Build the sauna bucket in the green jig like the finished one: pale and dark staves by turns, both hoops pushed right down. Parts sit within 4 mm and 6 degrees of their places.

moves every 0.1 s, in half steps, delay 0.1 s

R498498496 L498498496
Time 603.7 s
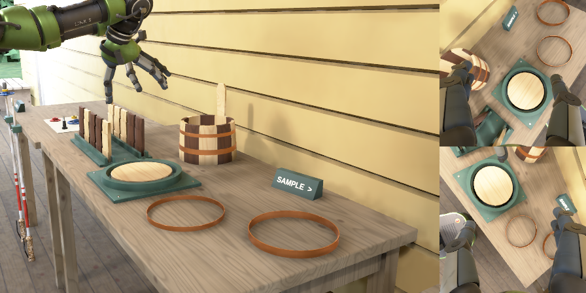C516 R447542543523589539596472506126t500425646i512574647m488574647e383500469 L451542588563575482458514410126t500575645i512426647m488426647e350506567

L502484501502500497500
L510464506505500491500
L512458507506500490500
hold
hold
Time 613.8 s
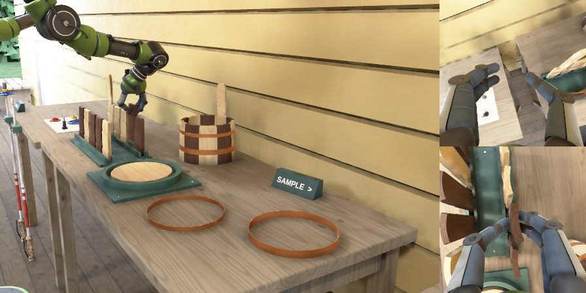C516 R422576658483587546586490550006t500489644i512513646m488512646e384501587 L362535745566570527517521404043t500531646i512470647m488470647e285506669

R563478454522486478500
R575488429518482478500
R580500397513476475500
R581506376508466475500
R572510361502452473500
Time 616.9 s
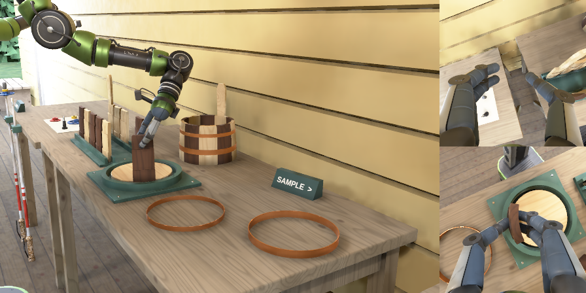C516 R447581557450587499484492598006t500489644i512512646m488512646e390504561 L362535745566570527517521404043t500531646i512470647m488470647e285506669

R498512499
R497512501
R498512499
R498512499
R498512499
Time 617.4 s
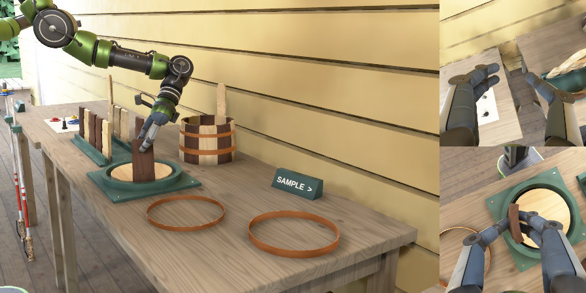C516 R447584557450587499484492598006t500489644i512512646m488512646e392504561 L362535745566570527517521404043t500531646i512470647m488470647e285506669

R497512501
hold
Rt500528484i500473485m500474486
hold
hold
Rt500516492i500484493m500485493
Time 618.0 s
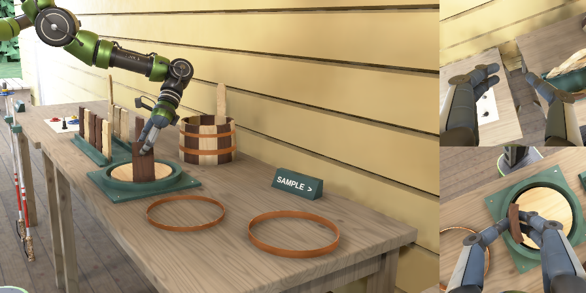C516 R447586557450587499484492598007t500488644i512512646m488512646e393503561 L362535745566570527517521404043t500531646i512470647m488470647e285506669

R498498499t500502500i500498500m500498500
Rt500499500i500501500m500501500
Rt500498500i500503500m500503500
Rt500497499i500503499m500503499
Rt500493500i500507500m500507500
Rt500483500i500515500m500515500
R499494497t500485501
R504474498
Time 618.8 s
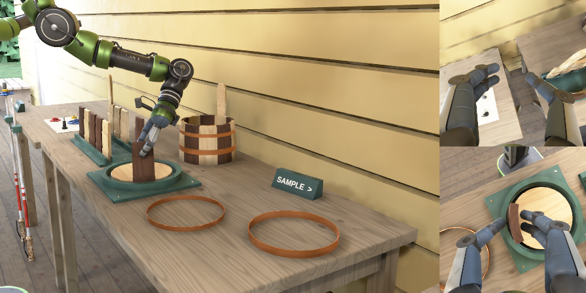C516 R447586557450587499483492598030t500476645i512524647m488523646e393503561 L362535745566570527517521404043t500531646i512470647m488470647e285506669

R510452499
R512436503501500498500
R510434511504502498500
R499442529511506493500
R484456551521512489500
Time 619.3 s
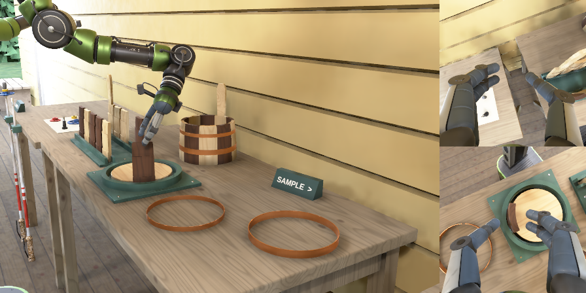C516 R450576558452588500484491598043t500469645i512530646m488530646e391504561 L362535745566570527517521404043t500531646i512470647m488470647e285506669

R464474579532518482500
R448486602539524477500
R433496620543532475500
R425500630545538476500
R417500635540546480500
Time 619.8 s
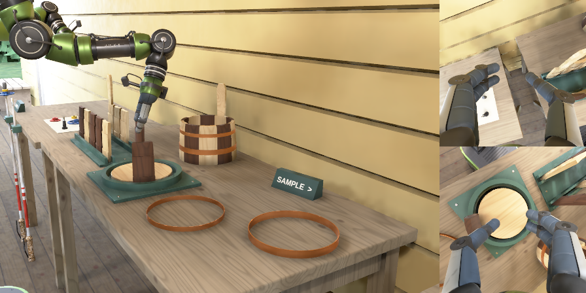C516 R441571579469590530497468595044t500469645i512530646m488530646e376511560 L362535745566570527517521404043t500531646i512470647m488470647e285506669

R413498634536552487500
R408498634530556497500
R408496631526560506500
R406494630523560516500
R405492627520560526500
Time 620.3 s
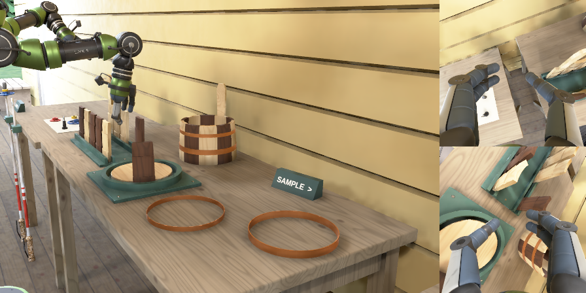C516 R422571609492581557530447579044t500469645i512530646m488530646e354516557 L362535745566570527517521404043t500531646i512470647m488470647e285506669

R402490625514560534500
R400492624508558542500
R398494623500554551500
R399500622493546559500
R408508611486536559500
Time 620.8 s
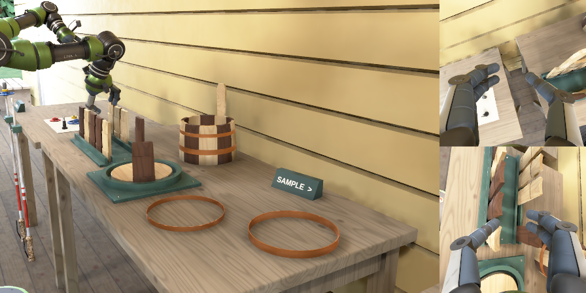C516 R401569637498577564573458553044t500469645i512530646m488530646e348516555 L362535745566570527517521404043t500531646i512470647m488470647e285506670

R421518597482524554500
R443532571480510542500
R464538548482500531500
R481530524
R492514509
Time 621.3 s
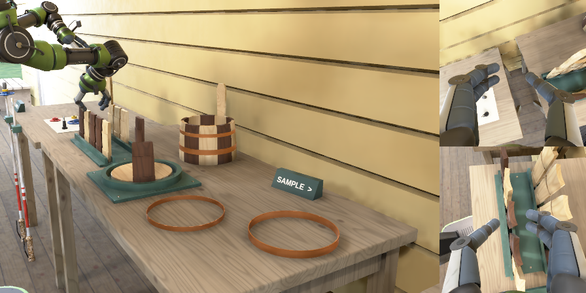C516 R387575655478581554588493547044t500469645i512530646m488530646e358514569 L362535745566570527517521404043t500531646i512470647m488470647e285506669

R497504501499498502500
hold
hold
R496532507499498502500t500504500i500496500m500497500
R492562516i500495500m500496500
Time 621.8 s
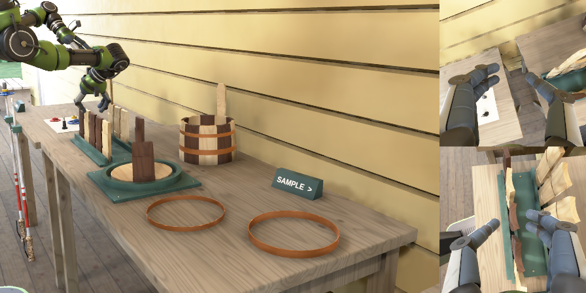C516 R386576655477582553588494548043t500469645i512530646m488530646e359514569 L362535745566570527517521404043t500531646i512470647m488470647e285506669

R492566516499498502500t500504500m500496500
R496544511t500504500i500495500m500496500
R497520505t500504500i500496500m500496500
Rt500504500i500496500m500496500
Rt500504500i500496500m500496500
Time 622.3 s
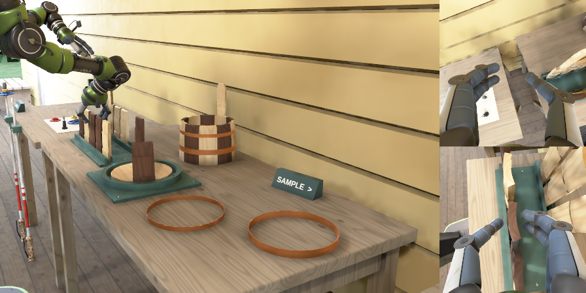C516 R385587658475582552587495549030t500476645i512523646m488523646e362512574 L362535745566570527517521404043t500531646i512470647m488470647e285506669

Rt500504500i500496500m500496500
Rt500504500i500496500m500496500
Rt500504500i500496500m500496500
Rt500504500i500496500m500496500
Rt500504500i500496500m500496500
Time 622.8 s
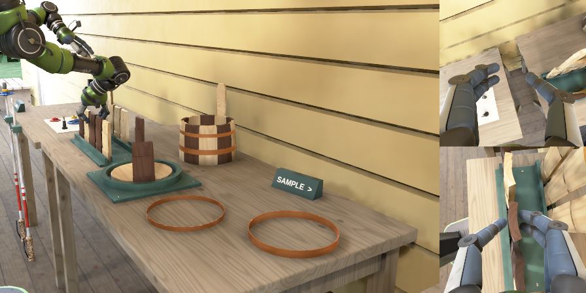C516 R385587658476582552587495549019t500482645i512518646m488518646e362512574 L362535745566570527517521404043t500531646i512470647m488470647e285506669

Rt500504500i500496500m500496500
Rt500504500i500496500m500496500
Rt500504500i500496500m500496500
R499494497t500499500i500498500m500496500
R499476497t500501500i500499500m500501500
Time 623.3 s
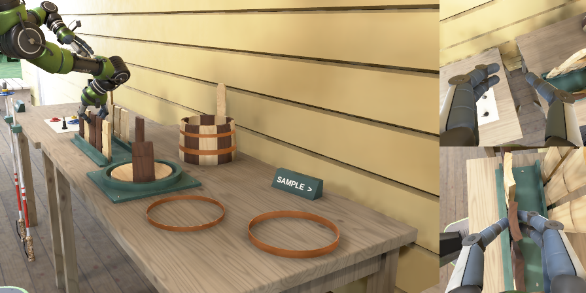C516 R385586658476582552587495549010t500486646i512513647m488513646e362512574 L362535745566570527517521404043t500531646i512470647m488470647e285506669

R501456498t500513494i500490496m500492496
R505442499504498498500t500526486i500481491m500483492
R514438499509498493500t500532480i500474487m500475488
R528444496517496487500t500529482i500475487m500476488
R544454485522498483500
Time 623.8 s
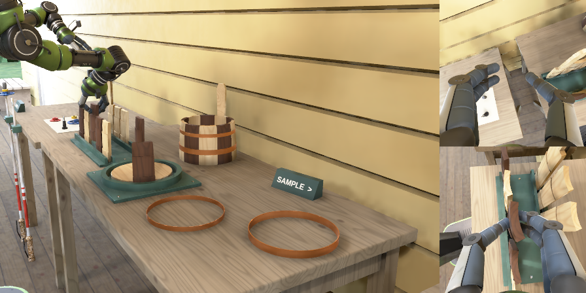C516 R387576659477581554587491549006t500489644i512512646m488512646e361513572 L362535745566570527517521404043t500531646i512470647m488470647e285506669

R559470460520500482500i500474487
R570480437516504484500
R577494406516502481500
R582500386514498476500
R583508373513484466500
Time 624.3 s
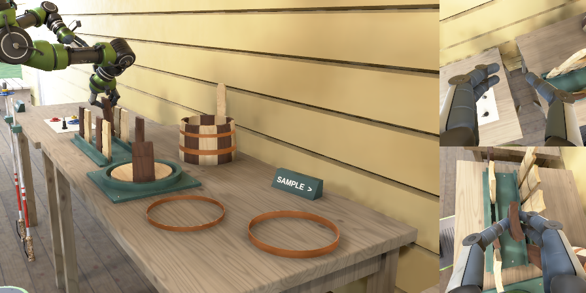C516 R401571647488575566584473546006t500489643i512512646m488512646e358515564 L362535745566570527517521404043t500531646i512470647m488470647e285506669

R584512371508468456500
R580516382501448452500
R573518397491430453500
R570514414482416459500
R567512423475408468500
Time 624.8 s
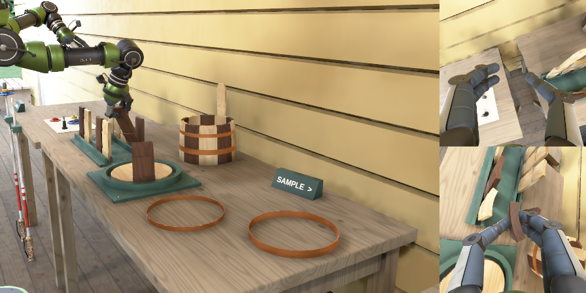C516 R420575620487577563546449572006t500489643i512512646m488512646e358515560 L362535745566570527517521404043t500531646i512470647m488470647e285506670

R565504430467404478500
R563498433462402486500
R563490437457402493500
R563486437457402498500
R565482439458402500500t500527484i500474486m500475487
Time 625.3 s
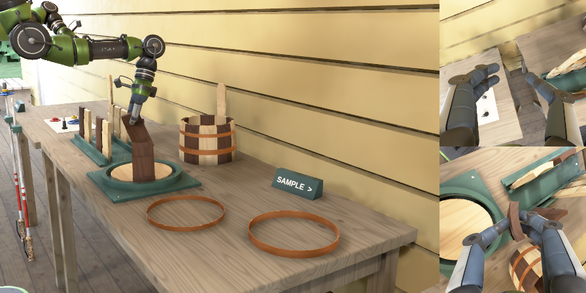C516 R433575606465590527485466593006t500489643i512512646m488512646e371512566 L362535745566570527517521404043t500531646i512470647m488470647e285506669

R567482438460402501500
R572482438463400503500
R575484437465400505500
R580486436468402507500
R582494437471406506500
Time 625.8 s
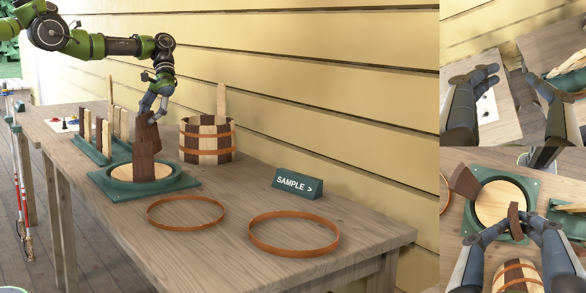C516 R448572591462589473424488564006t500489644i512512646m488512646e381507574 L362535745566570527517521404043t500531646i512470647m488470647e285506669

R580504445476418504500
R568516452480432502500
R550532467487452502500
R531540479493470500500
R514532492
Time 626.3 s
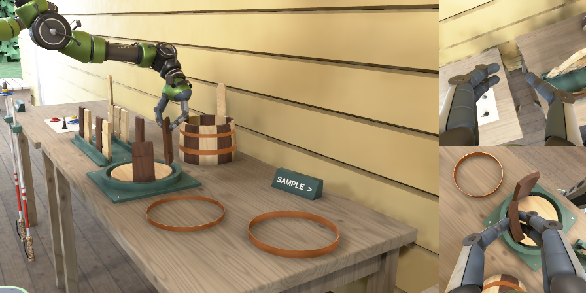C516 R463575579481581444402491520006t500489644i512512646m488512646e383506574 L362535745566570527517521404043t500531646i512470647m488470647e285506669

R504516498498494499500
hold
hold
hold
R499500497500502500500
R500502493502506501500
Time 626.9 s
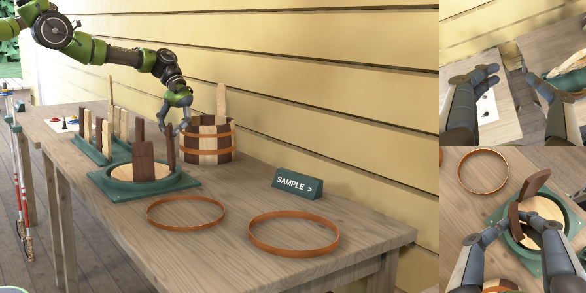C516 R465578579484580442402491516006t500489644i512512646m488512646e384505574 L362535745566570527517521404043t500531646i512470647m488470647e285506669

R501506494502508501500
R500508496
R499512497
R497512498
R497512498
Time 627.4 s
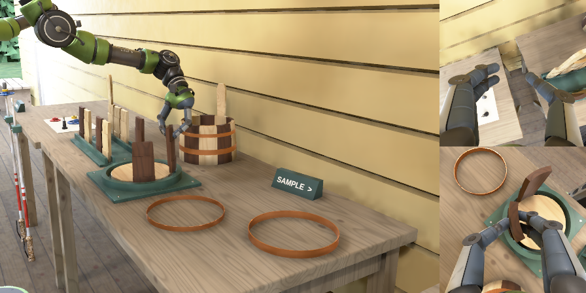C516 R465580578481580444402490519006t500489644i512512646m488512646e386504575 L362535745566570527517521404043t500531646i512470647m488470647e285506669

R498512499
R498512499
R498512499t500526485
R498512499
R498512499
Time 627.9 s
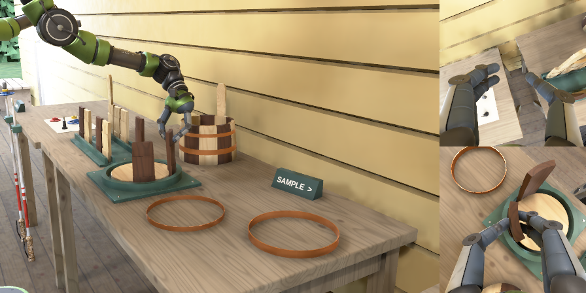C516 R465583578481580444402490519006t500489644i512512646m488512646e387503575 L362535745566570527517521404043t500531646i512470647m488470647e285506669

R498512499
R497512498
hold
hold
hold
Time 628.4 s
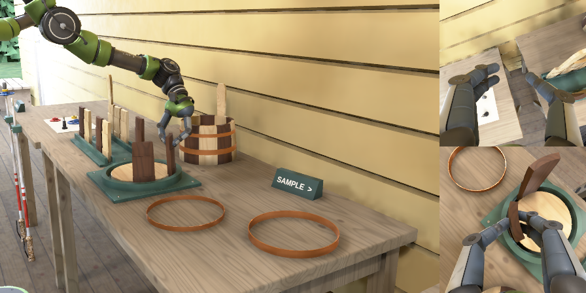C516 R465586578481580444402490519006t500489644i512512646m488512646e389502576 L362535745566570527517521404043t500531646i512470647m488470647e285506669

Rt500522489i500478489m500479490
Rt500509497i500491497m500492497
Rt500499500i500501500m500501500
R499498497t500498500i500502500m500502500
R499498497t500497500i500503500m500503500
Rt500497500i500504500m500504500
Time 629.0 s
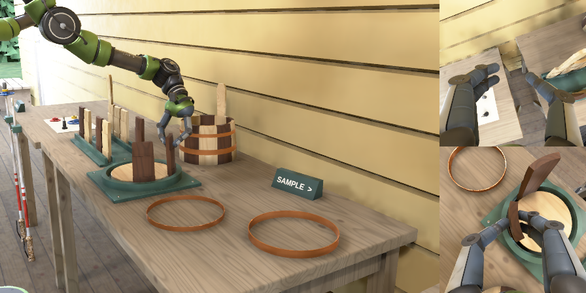C516 R465586578481580444402490519011t500486644i512514646m488514646e389502576 L362535745566570527517521404043t500531646i512470647m488470647e285506669

R498498499t500487500i500512500m500512500
R499494502t500485501i500514500m500514501
R500478507t500487501
R502458513
R503440518i500503500m500503500
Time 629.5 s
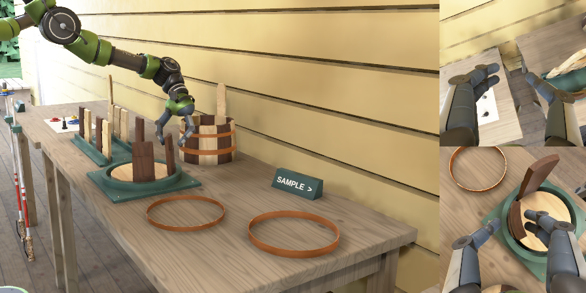C516 R465583579481580444402491519041t500471645i512529647m488528647e388503576 L362535745566570527517521404043t500531646i512470647m488470647e285506669

R499432525
R490436540500498500500t500499500
R477444558500494500500
R458456582500488500500
R442466601500482500500
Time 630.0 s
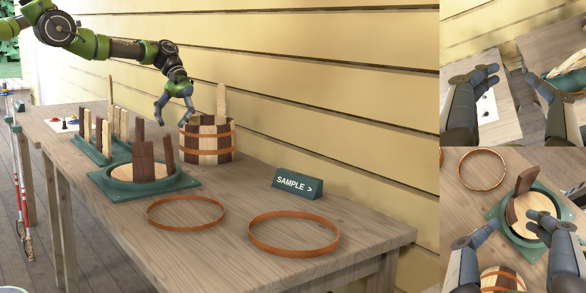C516 R464571588483581444402491517043t500469645i512530647m488530647e385504577 L362535745566570527517521404043t500531646i512470647m488470647e285506669

R428476616498478499500
R424484623498474499500
R421490625498470499500
R421494625498464499500
R421498625497460498500
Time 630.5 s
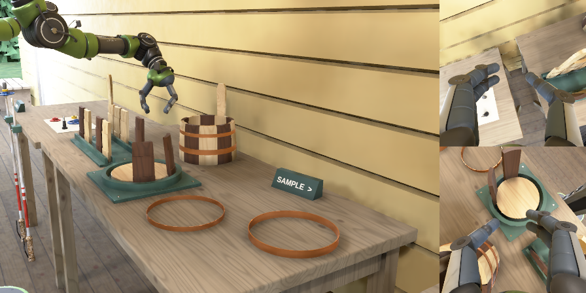C516 R449567614495580440400492498044t500469645i512530647m488530647e376506584 L362535745566570527517521404043t500531646i512470647m488470647e285506669

R421500625495456497500
R423504617493456496500
R429510607494456494500
R440518585494460494500
R455528564494466494500
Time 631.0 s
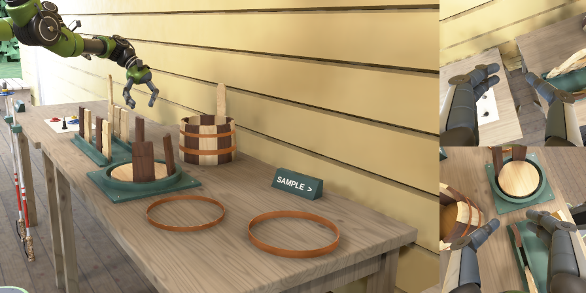C516 R433568640518577438406494466044t500469645i512530647m488530647e367505593 L362535745566570527517521404043t500531646i512470647m488470647e285506669

R472536535496476495500
R487540513498484496500
R496530500
hold
hold
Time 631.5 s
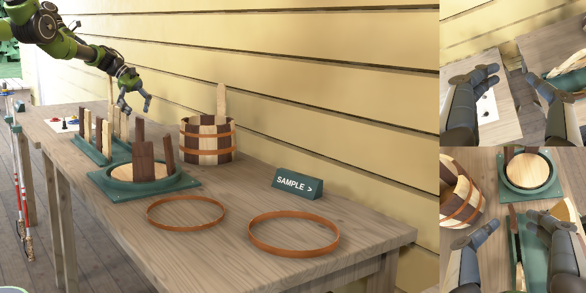C516 R428575646529574439412496453044t500469645i512530647m488530647e364503597 L362535745566570527517521404043t500531646i512470647m488470647e285506669

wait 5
R502500497 L500496496
hold
hold
hold
R503532483t500504500i500496500m500495500
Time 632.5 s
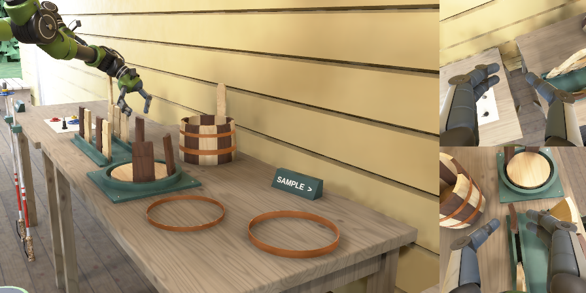C516 R428576646529574440412496452044t500469645i512530647m488530647e364503597 L362535745566570527517521404043t500531646i512470647m488470647e285506669

R506562474500498500500t500505500i500495500
R508566472i500495500m500495500
R507544481t500505500i500495500m500495500
R504520489t500505500i500495500m500495500
Rt500505500i500495500m500495500
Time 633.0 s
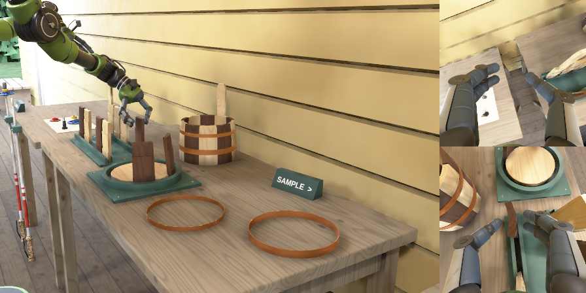C516 R430585643530574439412495452033t500474645i512525647m488524647e366502599 L362535745566570527517521404043t500531646i512470647m488470647e285506669

Rt500505500i500495500m500495500 L498498496
Rt500505500i500495500m500495500
Rt500505500i500495500m500495500
Rt500505500i500495500m500495500
Rt500505500i500495500m500495500
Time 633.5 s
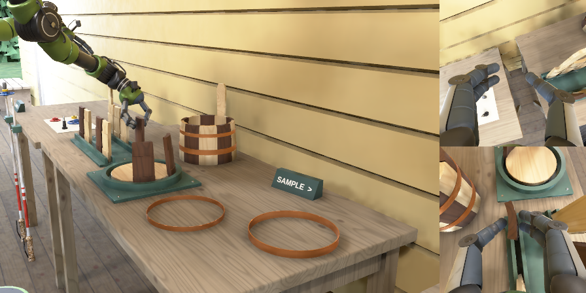C516 R430586642530574440413496452018t500482645i512518647m488517647e366502599 L361535745566570527517521404043t500531646i512470647m488470647e285506669

Rt500505500i500495500m500495500
Rt500505500i500495500m500494500
Rt500499500i500495500m500499500
Rt500512495i500491496m500490496
R499496497t500524486i500482491m500481490
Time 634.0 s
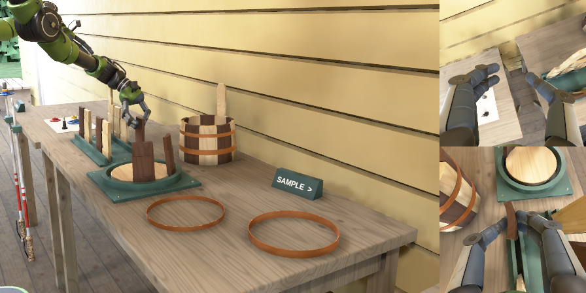C516 R430586642530574440413496452010t500486646i512512647m488513647e366502599 L361535745566570527517521404043t500531646i512470647m488470647e285506669

R499478497t500533479i500476487m500474486
R499456497t500531480i500476487
R498438492t500530481
R496434479500502500500
R496440456498502503500t500529482
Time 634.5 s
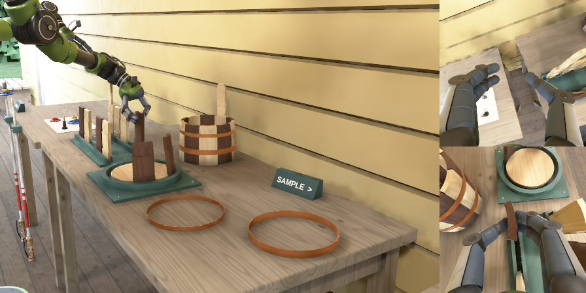C516 R430581642529574440413496452005t500489644i512511646m488511646e364504595 L362535745566570527517521404043t500531646i512470647m488470647e285506669

R494452429497502505500
R493466395495502504500
R490476366495502504500
R488486348
R486490340498504503500
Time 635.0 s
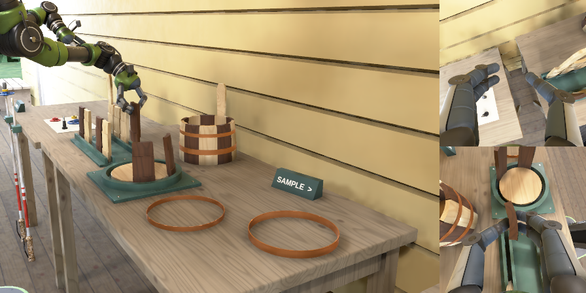C516 R428570623526574438412492453005t500489644i512511646m488511646e355514571 L362535745566570527517521404043t500531646i512470647m488470647e285506669

R483494341
R481498342
R480502343
R480508350498502499500
R480518369
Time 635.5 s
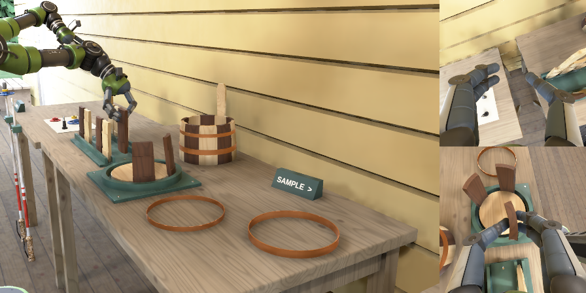C516 R425570588524574438411491455005t500489644i512511646m488511646e339516546 L362535745566570527517521404043t500531646i512470647m488470647e285506669

R484528395498504499500
R489540428t500529483i500475486m500474486
R493544456
R496534479
R498518492
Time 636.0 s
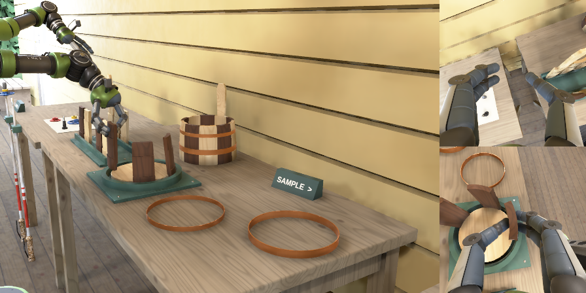C516 R422576570523574437410491456005t500489644i512511646m488511646e331514540 L361535745566570527517521404043t500531646i512470647m488470647e285506669

hold
hold
hold
hold
R499500497499500497500
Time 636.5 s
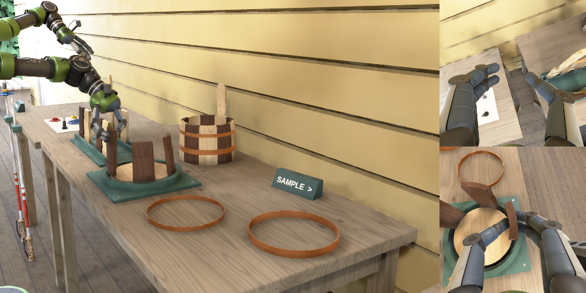C516 R422579569523574437411491456005t500489644i512511646m488511646e331514540 L362535745566570527517521404043t500531646i512470647m488470647e285506669

R498504496
R498508496499500497500
R498512496
R499512497
R499514497
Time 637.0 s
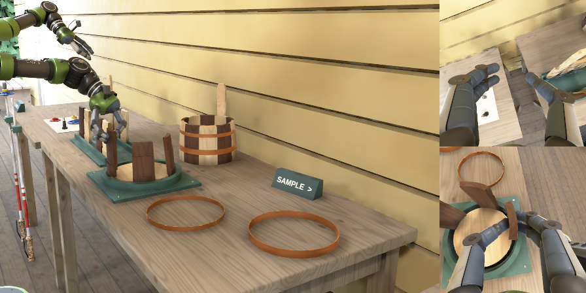C516 R422580569524573436410492456005t500489644i512511646m488511646e331514540 L362535745566570527517521404043t500531646i512470647m488470647e285506669

R500512500
R498514499
R498514499
R499514497
R501512498
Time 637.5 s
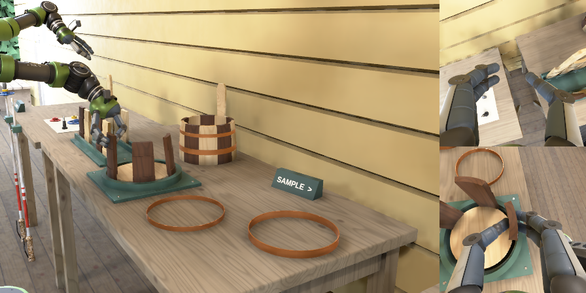C516 R422583569524573436410492456005t500489644i512511646m488511646e332515541 L362535745566570527517521404043t500531646i512470647m488470647e285506669

R501512498
R498512499
R498510499
Rt500528484i500474486
hold
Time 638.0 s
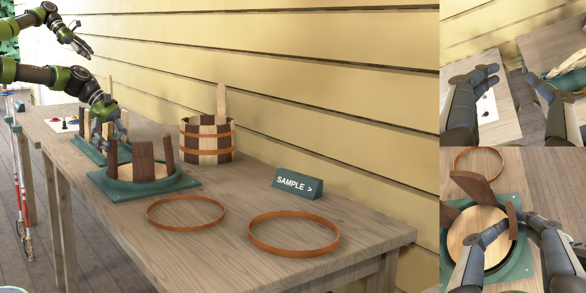C516 R422586569524573436410492456005t500489644i512511646m488511646e333515542 L362535745566570527517521404043t500531646i512470647m488470647e285506669

R499502497
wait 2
Rt500516492i500485493m500485493 L506498490499502502500
R498500499t500502500i500498500m500498500 L513498482500504504500
Rt500499500i500501500m500501500 L518498478499506506500
R499500497t500498500i500503500m500502500 L521498477499508506500
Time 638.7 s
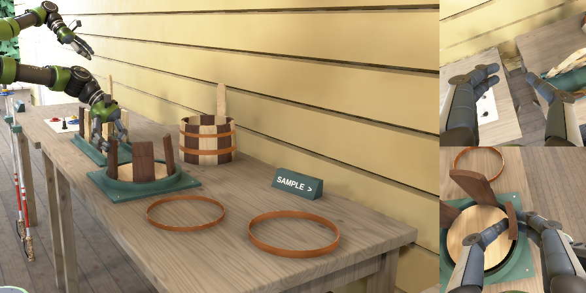C516 R422586569524573436410492456008t500487645i512512647m488512647e333515542 L363535743565571526516521403043t500531646i512470647m488470647e286506669

Rt500497499i500503499m500503499 L523498474499508506500
Rt500493500i500508500m500508500 L526500469499508506500
Rt500482501i500516500m500516500 L529500464500508504500
R498496499t500485501 L530498462498510503500
R494480506 L531498460498510503500
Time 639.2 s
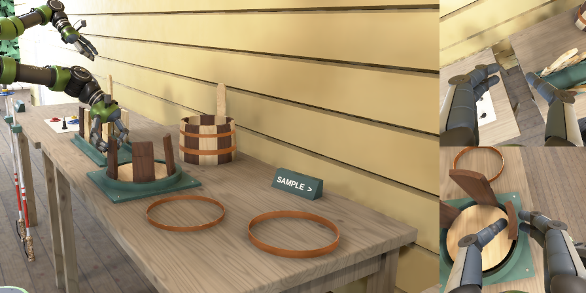C516 R422586569524573436410492456024t500479645i512520647m488520647e333515542 L368535738564574522510520403043t500531646i512470647m488470647e288506669

R492462514 L531498460498512503500
R492442521 L535500458501512503500
R496434523501504498500 L536498456499512502500
R512436526504510498500 L537498454500512500500
R532444528507520497500 L537498454500510500500
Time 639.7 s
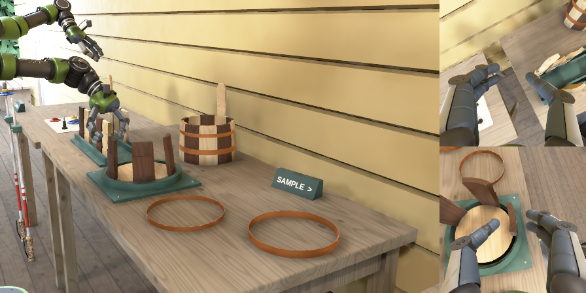C516 R421578572524573436410492457044t500469645i512530646m488530647e332515540 L375535729563576516501520402043t500531646i512470647m488470647e292505667

R563454531512532496500 L535498458501510498500
R591462531515544495500 L533498461500510496500
R618470533515550495500 L532498463500510496500
R633478531513552494500 L530500465499508495500
R633488526510548494500 L528500465499508495500
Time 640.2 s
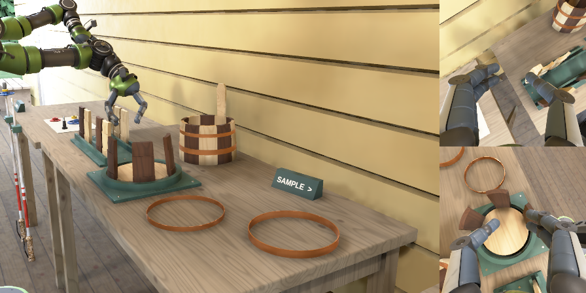C516 R435568579511578438402498480044t500469645i512530646m488530647e346516554 L383535720566575511494520402043t500531646i512470647m488470647e294506665

R624496518509542496500 L524498468500508493500
R601508511508532498500 L519496472501506494500
R577520504505522499500 L515496474501506494500
R547534495503514499500 L513496478501504494500
R524538491 L511498481501504494500
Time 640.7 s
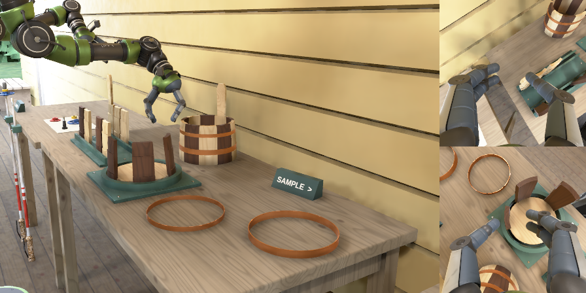C516 R460569583494582442400500510044t500469645i512530646m488530647e373510571 L389535714569572508489520403043t500531646i512470647m488470647e295506663

R508530491 L507498488
R501514494501500498500
hold
hold
hold
